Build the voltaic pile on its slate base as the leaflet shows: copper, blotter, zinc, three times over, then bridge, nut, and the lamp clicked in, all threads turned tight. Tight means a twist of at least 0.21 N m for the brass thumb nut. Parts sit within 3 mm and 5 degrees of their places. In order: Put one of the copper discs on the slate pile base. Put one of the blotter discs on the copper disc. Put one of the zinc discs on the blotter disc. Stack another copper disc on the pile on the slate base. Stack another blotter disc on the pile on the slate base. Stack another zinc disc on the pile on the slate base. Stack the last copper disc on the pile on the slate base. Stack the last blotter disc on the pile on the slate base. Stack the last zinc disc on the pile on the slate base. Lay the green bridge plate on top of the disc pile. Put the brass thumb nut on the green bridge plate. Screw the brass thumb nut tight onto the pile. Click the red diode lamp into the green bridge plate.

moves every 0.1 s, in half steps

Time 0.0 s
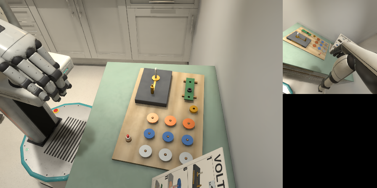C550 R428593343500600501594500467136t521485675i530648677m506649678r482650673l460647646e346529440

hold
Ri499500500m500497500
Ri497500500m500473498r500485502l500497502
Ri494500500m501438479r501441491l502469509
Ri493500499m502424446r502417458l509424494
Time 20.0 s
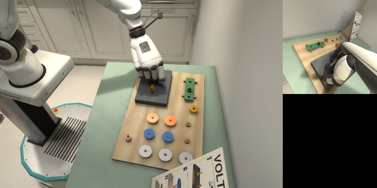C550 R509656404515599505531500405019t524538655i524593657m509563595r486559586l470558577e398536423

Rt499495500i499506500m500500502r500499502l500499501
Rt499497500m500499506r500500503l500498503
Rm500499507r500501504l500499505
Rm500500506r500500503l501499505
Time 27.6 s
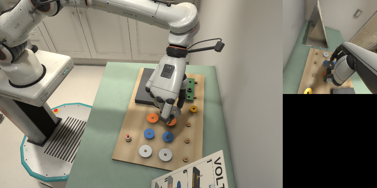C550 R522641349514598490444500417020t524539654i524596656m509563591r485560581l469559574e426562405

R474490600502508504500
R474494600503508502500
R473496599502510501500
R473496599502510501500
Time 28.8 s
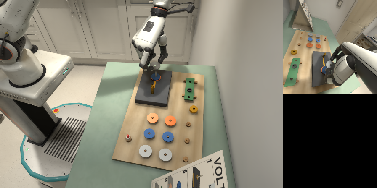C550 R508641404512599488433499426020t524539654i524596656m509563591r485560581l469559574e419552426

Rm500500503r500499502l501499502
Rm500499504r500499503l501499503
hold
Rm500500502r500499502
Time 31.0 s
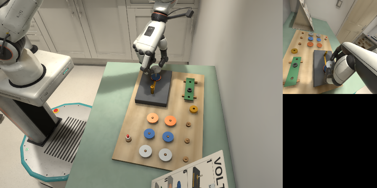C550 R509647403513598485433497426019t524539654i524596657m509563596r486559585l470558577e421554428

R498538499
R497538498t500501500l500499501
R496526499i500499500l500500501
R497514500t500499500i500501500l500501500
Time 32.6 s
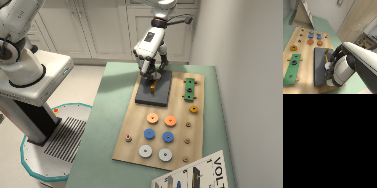C550 R509651403513598485433497426027t523533654i523601657m509562605r486557594l469556584e422555428

R505450466
R509458440502500501500
R512468415502500501500
R515480402504500501500
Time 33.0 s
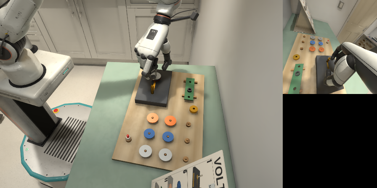C550 R511643391512598486433498426027t523533654i523601657m509562605r486557594l469556584e422554422

R516490403
R516500403
R516510403500500500500
R515522405
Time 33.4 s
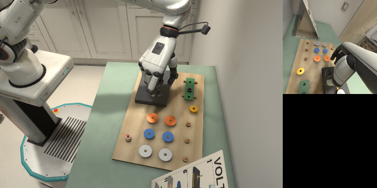C550 R516643370512599488433499426027t523533654i523601657m509562605r486557594l469556584e425559413

R514534409501500498500
R512548422501500498500
R511558437
R507554463
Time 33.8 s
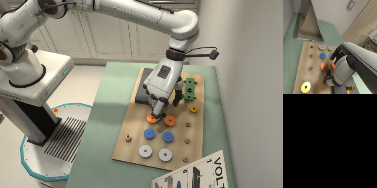C550 R519653353511599490433500426027t523533654i523601657m509562605r486557594l469556584e431567405

R502540484
R498522499
R499506502
hold
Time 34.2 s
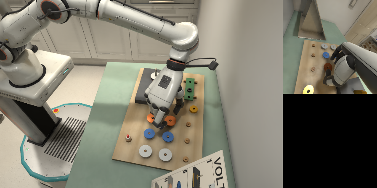C550 R520659351512599489433500426027t523533654i523601657m509562605r486557594l469556584e432569404

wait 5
R497498500
hold
hold
R502510501
R503520502
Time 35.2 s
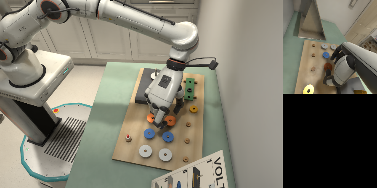C550 R520659351512599489433500426027t523533654i523601657m509562605r486557594l469556584e432570405

R503524502
R500518500t501505501i500498500
R497512500t501507501i500496500
R496506499t501506500i501495500
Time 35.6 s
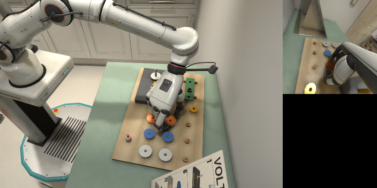C550 R520664352512599489433500426022t524537655i523599657m509562605r486557594l469556584e433572405

Ri501495500
Rt500499499i500498499m500500499r500500499
Rt500501498i500498498m500500495r500500496l501501496
hold
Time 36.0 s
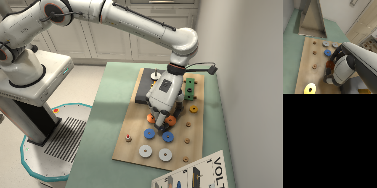C550 R520664352512599489433500426020t524538654i524596656m509562602r486557591l470557582e433572404

Rt500504499i500497499m500500495r500500496l501501496
Rm500500496r500500496l501501497
Rt500503500m500500496r500501496l500501497
Rm500500496r500501496l500501497
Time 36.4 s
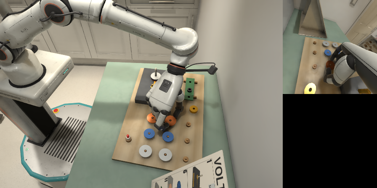C550 R520664352512599489433500426019t524538654i524596656m509562597r486557586l470558578e433572405

Rm500500496r500501496l500501497
Rm500501496r500501497l500501497
R497494500
R497490500t500503499m500501498r499502498
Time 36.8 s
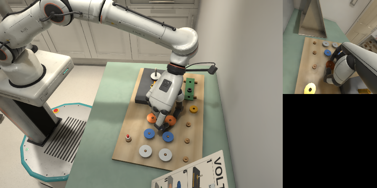C550 R520664352512599489433500426020t524538654i524596656m509563592r486558583l469559574e433572405

R498482499
R497476500t500502500i500499500m500500501r500501501l501499501
R496462505m500499503r500500502l501498502
R495448511m500499504r500499503l501498503
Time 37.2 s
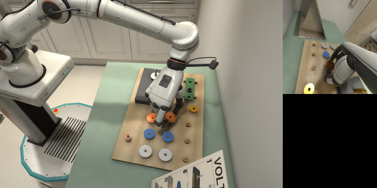C550 R520659352512599489433500426020t524538655i524596656m509563593r486559583l470558575e432570405

R492434529i500498499
R486430549502500501500
R483438571
R479452584
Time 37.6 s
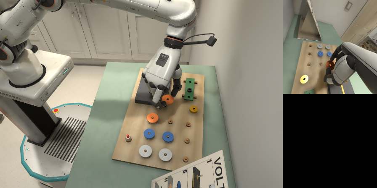C550 R518644365512599490433500426019t524538655i524596656m509562596r486559585l470557577e427562410

R479468591
R478478595t501503499i501497500m500500499l500501499
R477486597m500501498r500501498
R475492598m500501497l500501498
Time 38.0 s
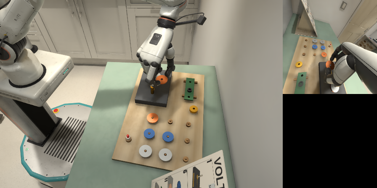C550 R513639385512599489433500426020t524538655i524596657m509563594r486559584l469558576e422555418

R476500594t500504499i500496499r500501497
R479504586m500500498l501500498
R483504567
R487504545
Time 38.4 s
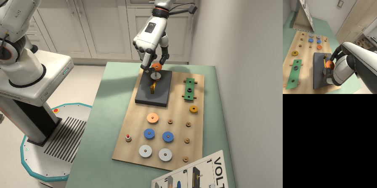C550 R509640402512599489433499426019t524538655i524595657m509563592r486560582l470558574e420553425

R491502523
Rt500503499i500497499m500500501l500500501
Ri500498499m500500502r500500501
Rm500500503r500500502l501500502
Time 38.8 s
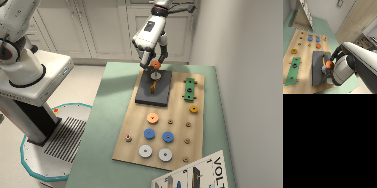C550 R509641404511599489433500426020t524538655i524596657m509563593r486559582l469558575e420553426

Rm500499503r500499503l501499502
Rl501499502
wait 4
R497498498
hold
hold
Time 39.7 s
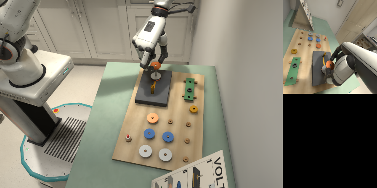C550 R509641404511599489433500426019t524538655i524596657m509562596r486559585l470557577e420553426

hold
R497504498
R498512496
R497514498
R498512499
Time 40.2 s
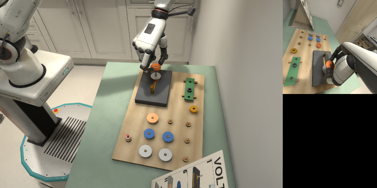C550 R509643403511599489433500426019t524538655i524596657m509562596r486559585l470557577e420553426

R498512499
R498514499
R496520499
R496526499
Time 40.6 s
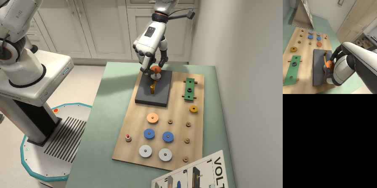C550 R509647403511599489433500426019t524538655i524596657m509562596r486559585l470557577e421554426

R498532499
R498532499t500502499m500500501
R496530499t500500501i500499500
R497512498t500499500i500501500m500500499
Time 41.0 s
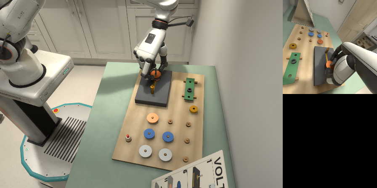C550 R509654403511599489433499426019t524538655i524595656m509562596r486559585l470557577e423556426

R497502498t500498500i500502500m500500499
Rt500498500i500503500
R497498500t499497500i499503500
Rt499496500i499504500m500500502r500500501l500500501
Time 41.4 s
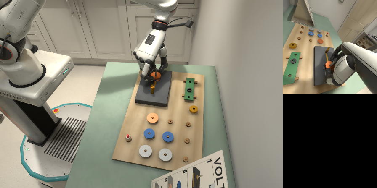C550 R509654403511599489433500426023t524536655i524598657m509562595r486559585l470557577e423556426

Rm500500506r500500503l500499502
Ri500501500m500500507l500499502
Rm500500506r500500503l500500502
R498492499m500500504r500500503l500500502
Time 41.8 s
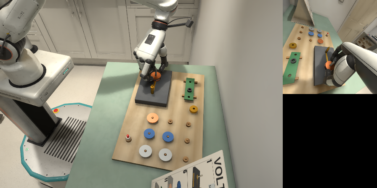C550 R509654404511599489433500426027t523533655i523601657m509562603r486558588l469556580e423556426

R498486499l501500502
R497476498r499500503l501500502
R496468495t500502500m500500501r500499504l501499504
R500458480i500498500r500499502l500500503
